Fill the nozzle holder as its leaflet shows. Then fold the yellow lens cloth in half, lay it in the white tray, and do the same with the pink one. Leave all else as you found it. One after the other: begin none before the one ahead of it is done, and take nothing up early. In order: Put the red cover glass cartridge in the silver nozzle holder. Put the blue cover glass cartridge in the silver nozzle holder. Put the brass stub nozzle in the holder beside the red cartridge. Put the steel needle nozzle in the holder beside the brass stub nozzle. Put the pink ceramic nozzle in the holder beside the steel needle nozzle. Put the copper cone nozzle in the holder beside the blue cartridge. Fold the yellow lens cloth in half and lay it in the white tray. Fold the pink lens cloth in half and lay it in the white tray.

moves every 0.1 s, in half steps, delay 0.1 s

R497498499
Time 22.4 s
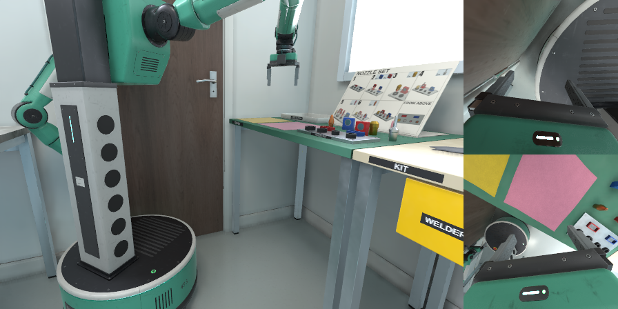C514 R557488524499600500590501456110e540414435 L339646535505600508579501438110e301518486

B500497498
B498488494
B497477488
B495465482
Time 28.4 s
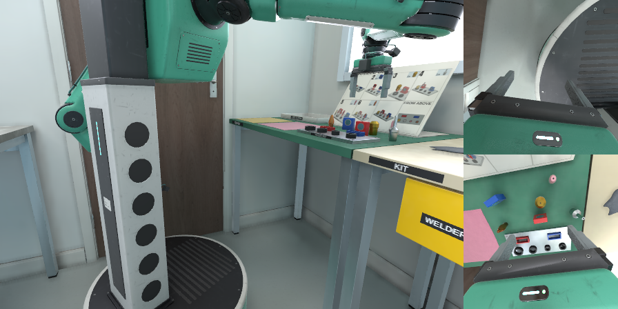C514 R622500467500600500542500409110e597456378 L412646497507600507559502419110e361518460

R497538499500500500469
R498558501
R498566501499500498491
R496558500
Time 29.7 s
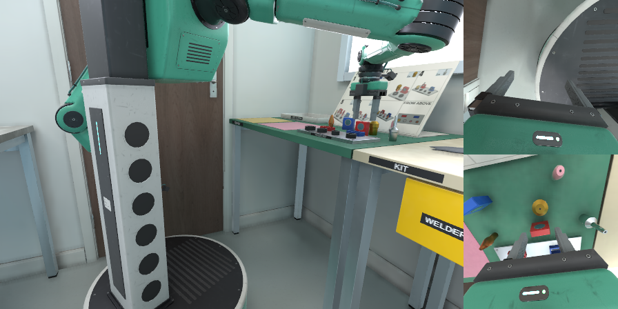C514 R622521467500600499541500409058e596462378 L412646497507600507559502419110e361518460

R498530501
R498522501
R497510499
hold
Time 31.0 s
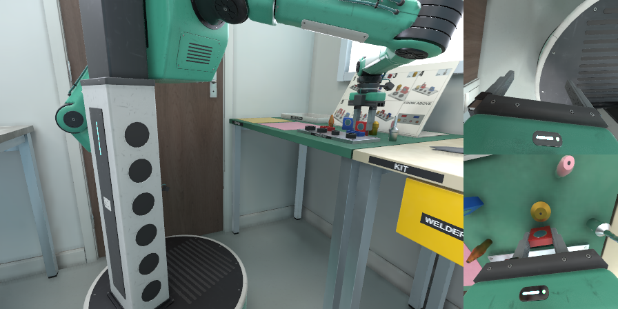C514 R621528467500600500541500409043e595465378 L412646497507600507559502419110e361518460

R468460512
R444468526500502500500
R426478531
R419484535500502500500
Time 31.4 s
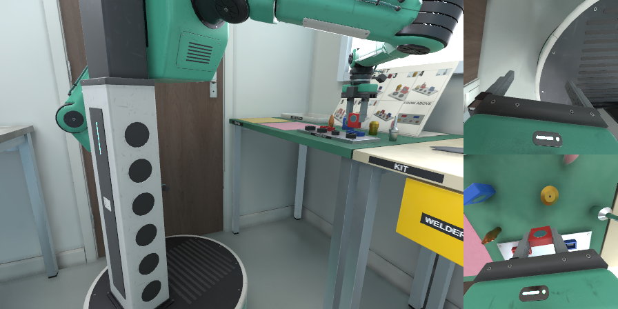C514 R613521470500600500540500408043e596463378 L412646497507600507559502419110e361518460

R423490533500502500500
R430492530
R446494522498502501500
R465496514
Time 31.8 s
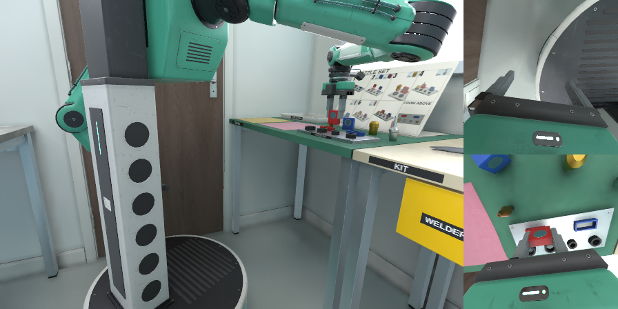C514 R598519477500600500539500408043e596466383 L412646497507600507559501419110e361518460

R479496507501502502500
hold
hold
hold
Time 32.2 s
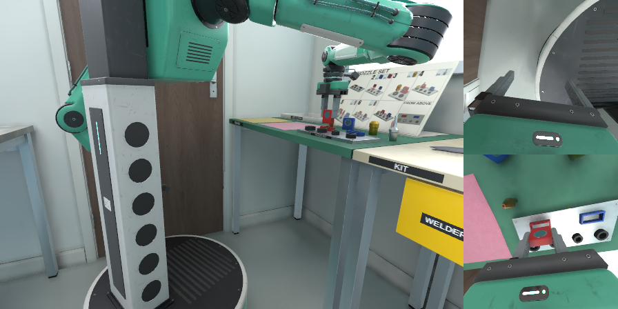C514 R594519478499600500538500407043e597467385 L412646497507600507559502419110e361518460

hold
R498510501
R499520503
R498522501
R498520501
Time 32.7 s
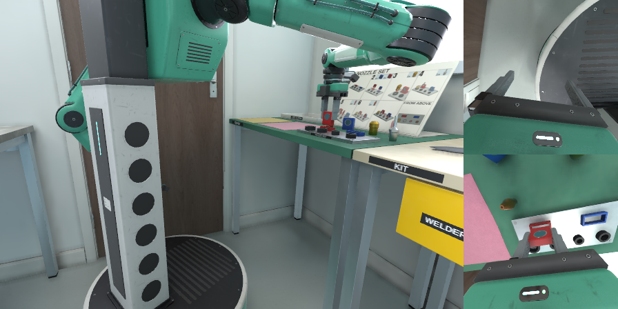C514 R595521479499600500538500407043e596468386 L412646497507600507559501419110e361518460

R498518501
R498516501
R497508499
hold
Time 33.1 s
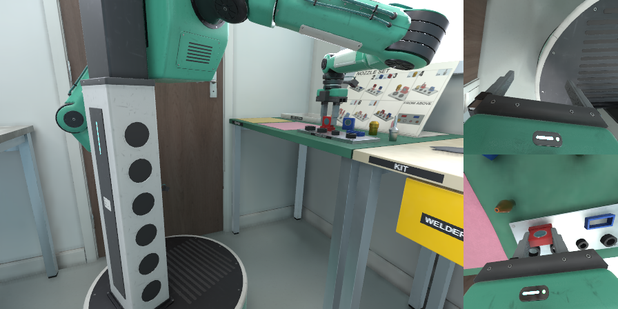C514 R595526479499600500538500407043e596469386 L412646497507600507559501419110e361518460

hold
R497502499500500500515
hold
hold
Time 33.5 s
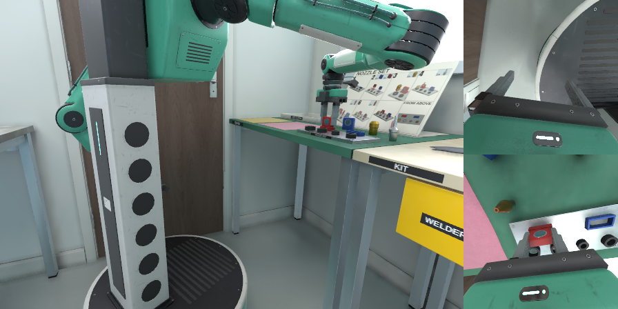C514 R595526479500600500538500407051e596469386 L412646497507600507559501419110e361518460

hold
R498486501
R498466501
R507448506500498500500e510478507
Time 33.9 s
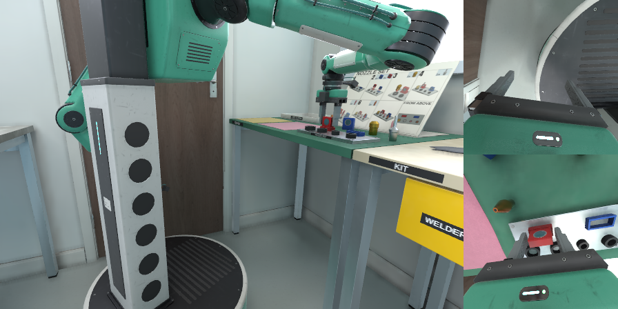C514 R595525479500600500538500407058e596469386 L412646497507600507559502419110e361518460

R521442517500492500500
R542452534500486500505
R562478549500480500500
R576494556499476498503
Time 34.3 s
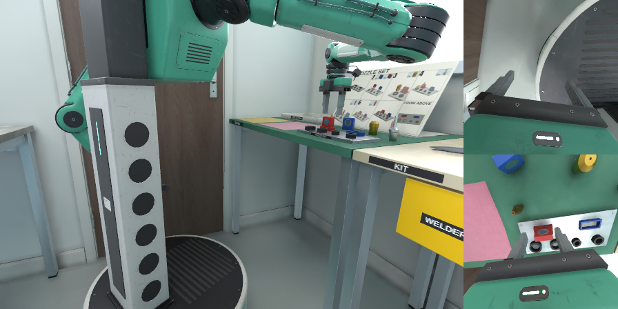C514 R600515483500600501543501410063e598466390 L412646497507600507559502419110e361518460

R580500560499476498500
R575504558500476500503
R570508554500478500500
R560510545501482497500
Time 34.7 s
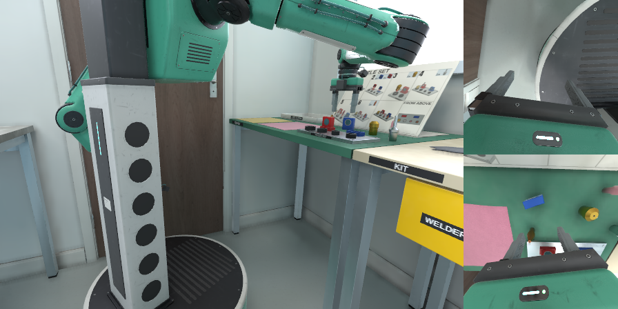C514 R617515495499600500558500419069e599467404 L412646497507600507559501419110e361518460

R544510533501488497500
R524506520501492497500
R510500507
R501498502e502492504
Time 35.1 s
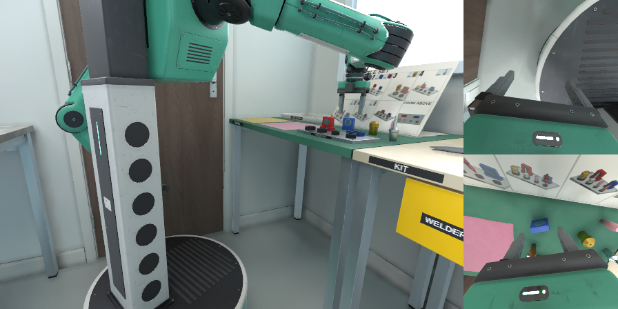C514 R627517503499600500566500425069e599467414 L412646497507600507559501419110e361518460

hold
hold
hold
R496514502500500500495
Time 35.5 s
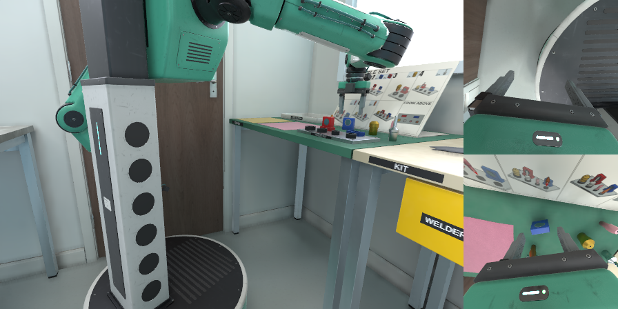C514 R627517503500600500567500425069e599466414 L412646497507600507559501419110e361518460

R496530502500500500489
R496538500
R497538499
R497532499
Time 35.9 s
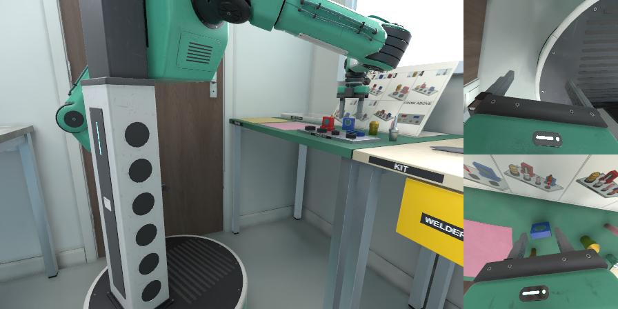C514 R627523504500600500567500425058e599468415 L412646497507600507559501419110e361518460

R497522499
R498510501
R498502501
R497498499
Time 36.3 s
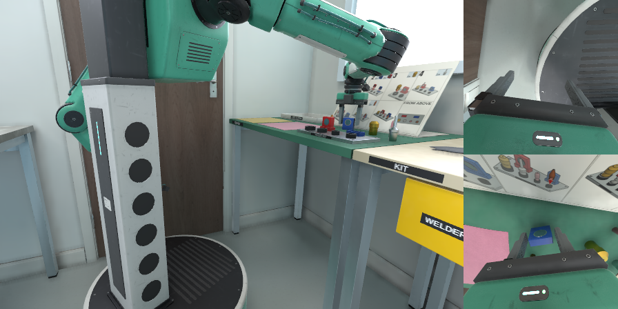C514 R627529504500600500567500425058e598470415 L412646497507600507559501419110e361518460

R497498499500500500474
hold
hold
hold
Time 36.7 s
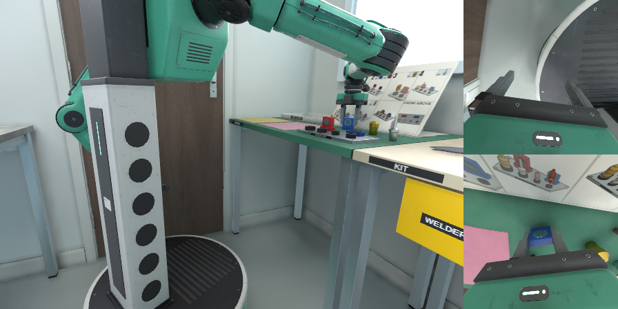C514 R627529503500600500566500425043e598470415 L412646497507600507559501419110e361518460

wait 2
R497476497
R492456488500502500500
R484460459500508500500
R471476427500514500500
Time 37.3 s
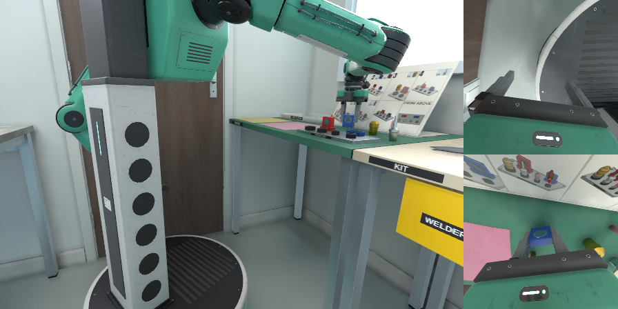C514 R626524503500600500566500425043e598469414 L412646497507600507559501419110e361518460

R465486408500516500500
R463490403500516500500e496482399
R462492405500516500500
R462492405500518500500
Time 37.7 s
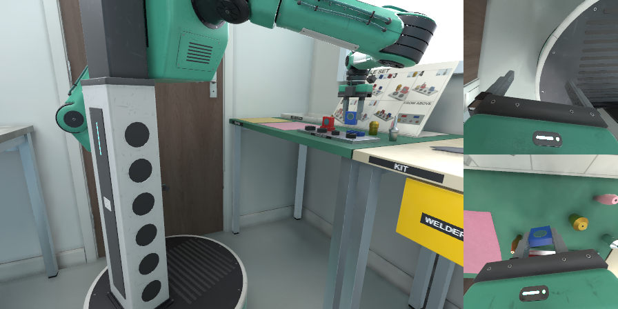C514 R620521485501600500557500418043e598466394 L412646497507600507559502419110e361518460

R462492405499518503500
R462494405499516503500
R466494410500516500500
R467492418500514500500
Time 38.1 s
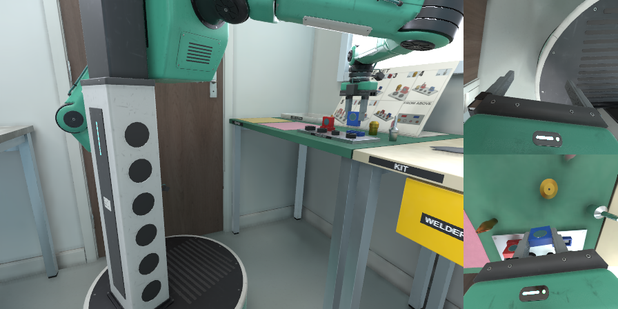C514 R612520464500600500546500411043e594460373 L412646497507600507559502419110e361518460

R473492435498510501500
R480496456498508501500
R490498478
hold
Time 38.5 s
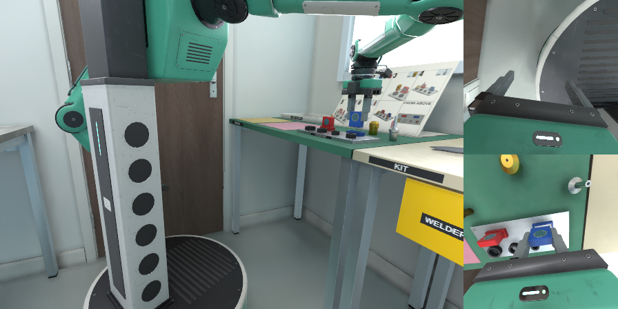C514 R607519450500600500539500408043e590453359 L412646497507600507559502419110e361518460

hold
hold
R498508501
R498518501
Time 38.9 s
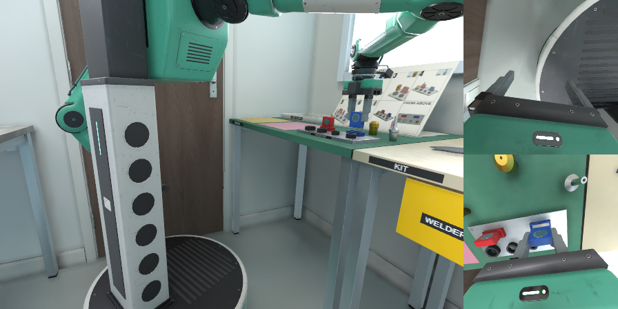C514 R607519449500600500538500408043e589452358 L412646497507600507559502419110e361518460

R498522501
R498520501
R496518502
R497516499
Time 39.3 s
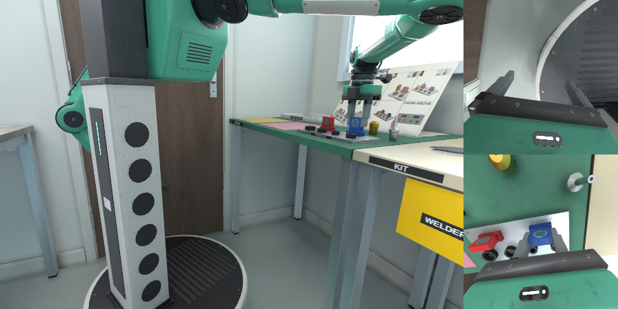C514 R607524449500600500538500408043e589454359 L412646497507600507559502419110e361518460

R497508499
hold
hold
R498500501500500500515
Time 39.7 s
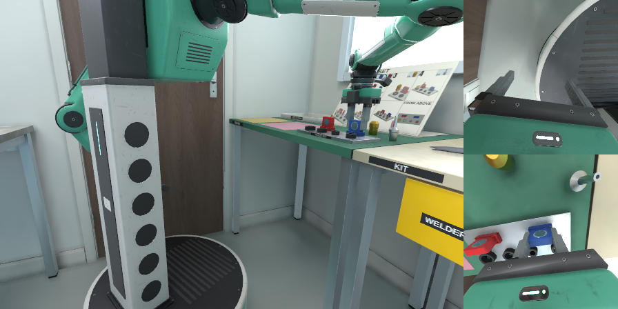C514 R607526449500600500538500408043e589454359 L412646497507600507559502419110e361518460

hold
hold
hold
R497492499
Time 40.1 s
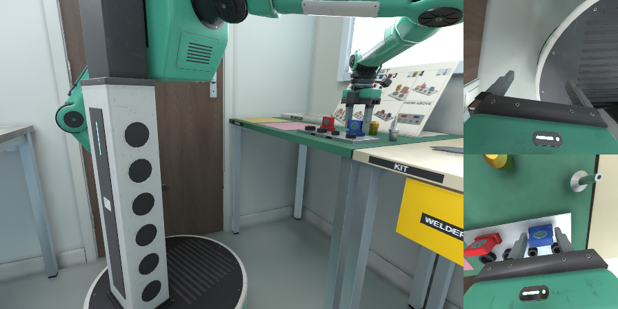C514 R607526449500600500538500408058e589454359 L412646497507600507559502419110e361518460

R497472499
R501452502
R518446516500508500500
R541454532500516500500
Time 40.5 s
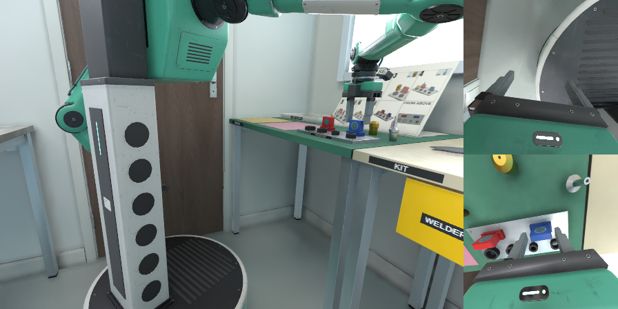C514 R607519449500600500537500407058e589453359 L412646497507600507559502419110e361518460

R564476550500522500500e525520555
R578498561500526500500
R581506562500528500500
R576508556499526498500
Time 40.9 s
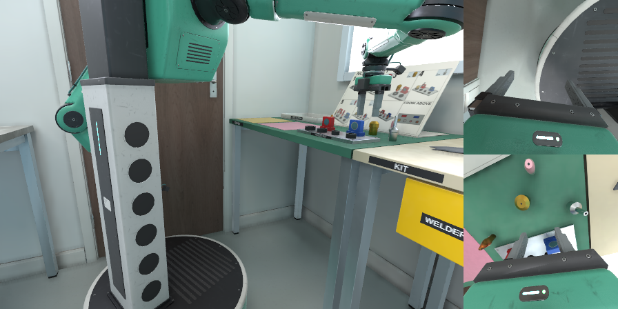C514 R622516461499600500521500402058e594457370 L412646497507600507559502419110e361518460

R560504545501520497500
R540502530501514497500
R519500513
hold
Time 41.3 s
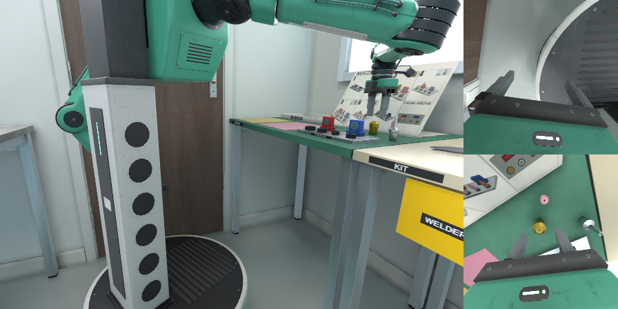C514 R634517469500600500507500400058e597462383 L412646497507600507559501419110e361518460

R498498501
hold
R498500501500500500494
R498514501
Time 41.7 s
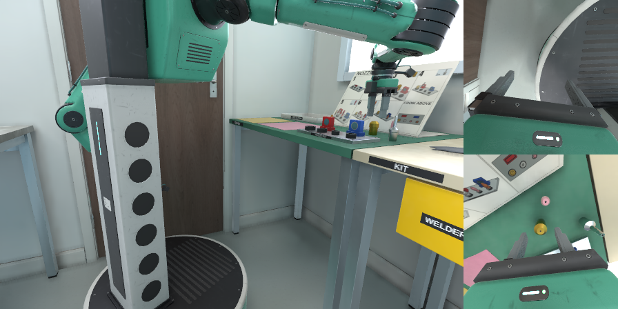C514 R634517470500600500507500400056e597463384 L412646497507600507559502419110e361518460

R498528501500500500494
R496538502
R496538502
R497532499
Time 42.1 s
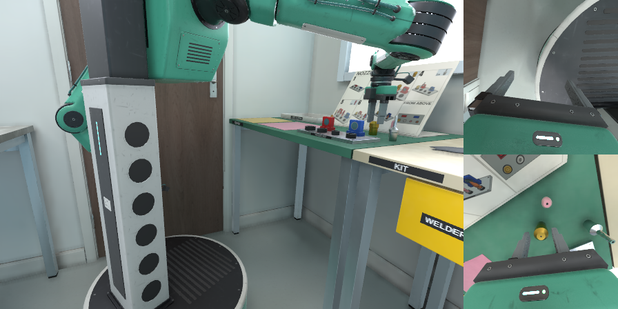C514 R634524470500600500507500400046e597465385 L412646497507600507559502419110e361518460

R497522499
R497510499
hold
hold
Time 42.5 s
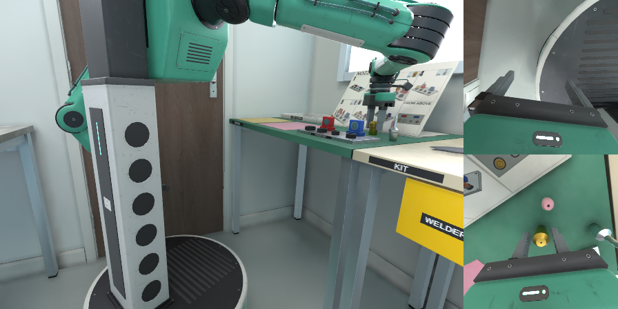C514 R634529470500600500507500400046e597467385 L412646497507600507559502419110e361518460

R498496501500500500474
hold
hold
R497498499
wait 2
R494474501
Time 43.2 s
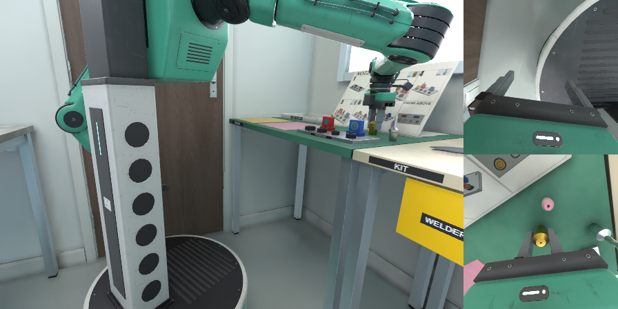C514 R634529470500600500507500400031e597467385 L412646497507600507559502419110e361518460

R486450502
R456440509e504476489
R422444516
R405450519
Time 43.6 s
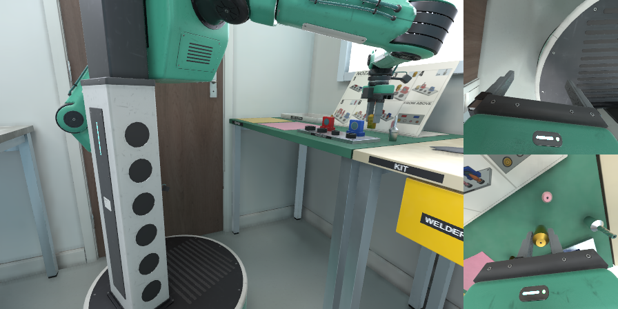C514 R630521471500600500507500400031e597464384 L412646497507600507559502419110e361518460

R401454519
R397460520
R393468520
R393480520
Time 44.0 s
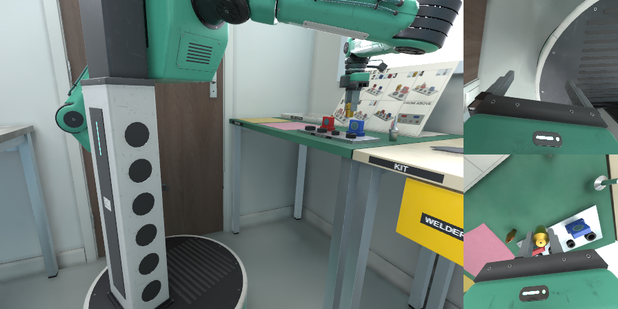C514 R609511475500600500507500400031e597462383 L412646497507600507559502419110e361518460

R394496522500500500500
R402520520
R413538517
R440542512
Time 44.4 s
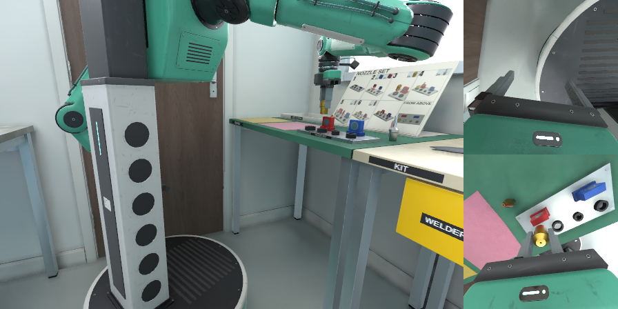C514 R587511479500600500507500400031e597466387 L412646497507600507559501419110e361518460

R464534508e498514510
R481518502
hold
hold
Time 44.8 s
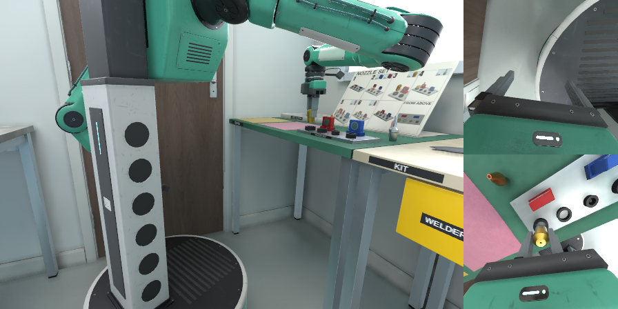C514 R578519481500600500507500400031e597470390 L412646497507600507559501419110e361518460

hold
hold
R500508500
R503516501
R500518500
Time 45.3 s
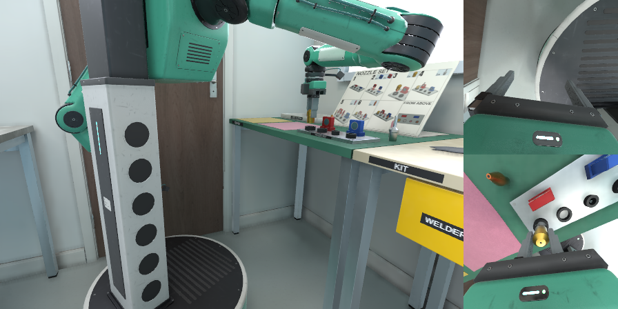C514 R578519481500600500507500400031e596470390 L412646497507600507559501419110e361518460

R500514500
R498512501
R497512499
R497514499
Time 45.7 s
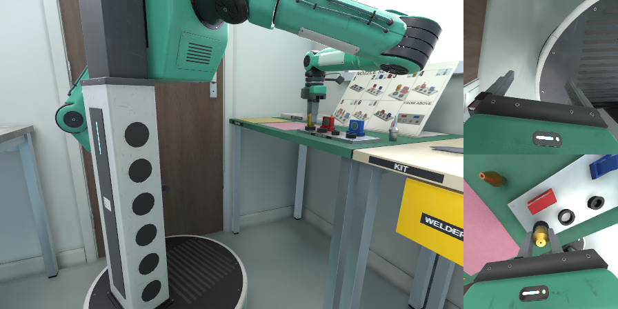C514 R579523481500600500507500400031e596472389 L412646497507600507559501419110e361518460

R497512499
R498506501
hold
hold
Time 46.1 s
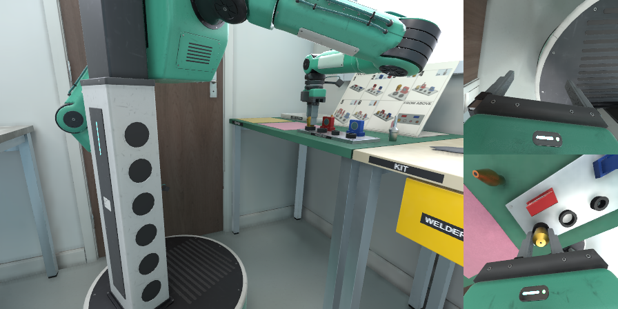C514 R579526481500600500507500400031e596472389 L412646497507600507559502419110e361518460

R498502501500500500515
hold
hold
hold
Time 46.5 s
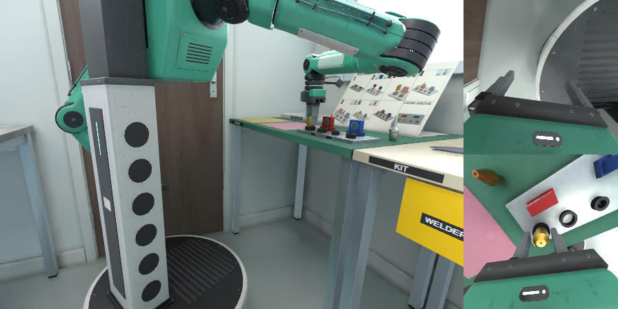C514 R579526481500600500507500400046e596473389 L412646497507600507559501419110e361518460

R497484499
R497462499
R508446490
R529442476
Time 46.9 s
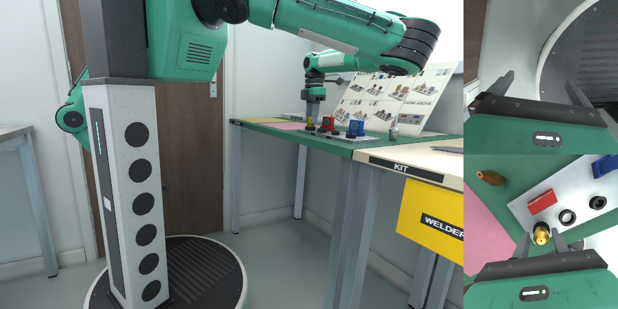C514 R579523481500600500507500400046e596472390 L412646497507600507559501419110e361518460

R550452460500500500503
R569472444
R579488436
R580492435
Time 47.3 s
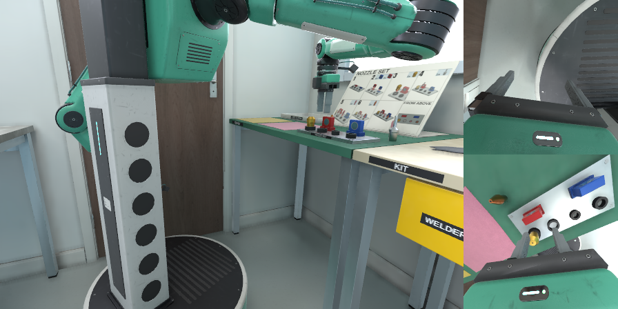C514 R589513473500600500507500400049e596464380 L412646497507600507559501419110e361518460

R581492437
R582490434
R582490434499500498503
R580490435
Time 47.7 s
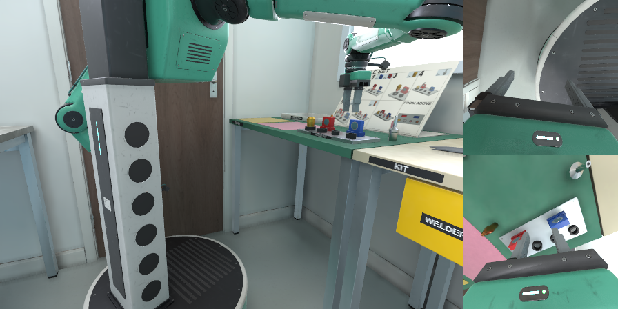C514 R608512459499600500507500400049e593457367 L412646497507600507559501419110e361518460

R578492438
R576490439e490470474
R563492450
R547492463
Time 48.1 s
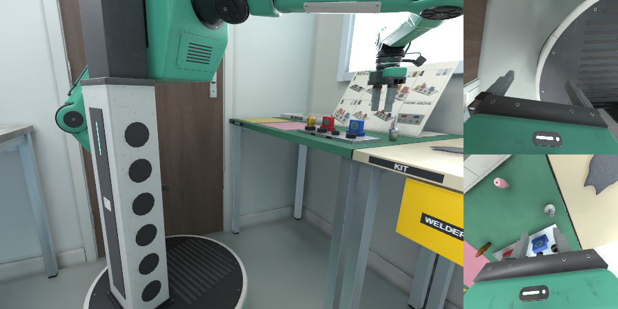C514 R626511445500600500507500400052e590451359 L412646497507600507559502419110e361518460

R527496477
hold
hold
hold
